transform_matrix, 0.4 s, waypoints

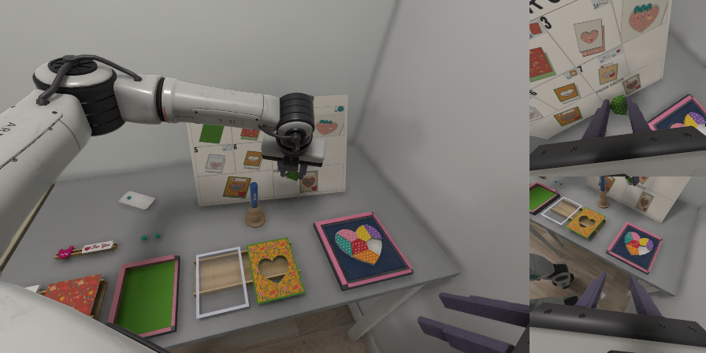R 363 -197 121, 32 46 -83, 82 -57 0, 56. L 595 130 128, 44 8 -89, 17 -99 0, 38. Base. Head 22 44. Camera 146 30 551, 67 27 -69, 37 -93 0
right matrix: 0.466 0.824 0.321 0.363 0.681 -0.566 0.465 -0.197 0.565 0.002 -0.825 0.121; gripper: 0.056
left matrix: 0.882 0.167 0.441 0.595 0.149 -0.986 0.075 0.130 0.448 -0.001 -0.894 0.128; gripper: 0.038
base: 0.000 0.000 0.000
head: 0.382 0.767

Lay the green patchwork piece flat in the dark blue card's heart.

right matrix: 0.640 0.623 0.450 0.385 0.512 -0.783 0.354 -0.252 0.572 0.004 -0.820 0.129
left matrix: 0.870 0.072 0.488 0.586 0.062 -0.997 0.037 0.031 0.490 -0.002 -0.872 0.103; gripper: 0.037
